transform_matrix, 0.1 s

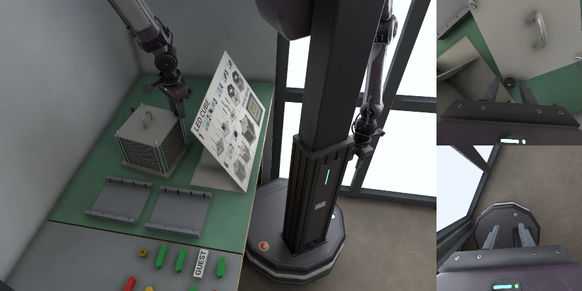R -40 -258 592, 0 0 -100, -100 0 0, 40. L 160 406 986, 0 0 -100, 96 29 0, 44. Base. Camera -733 555 1724, 66 -21 -72, -38 -92 -8
right matrix: 0.000 -1.000 -0.003 -0.040 -1.000 0.000 -0.003 -0.258 0.003 0.003 -1.000 0.592; gripper: 0.040
left matrix: -0.295 0.956 -0.001 0.160 0.956 0.295 0.002 0.406 0.002 0.000 -1.000 0.986; gripper: 0.044
base: 0.000 0.000 0.000

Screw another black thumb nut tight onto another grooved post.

right matrix: 0.000 -1.000 -0.002 -0.040 -1.000 0.000 -0.002 -0.258 0.002 0.002 -1.000 0.592
left matrix: -0.295 0.956 0.000 0.161 0.956 0.295 0.002 0.406 0.002 0.000 -1.000 0.990
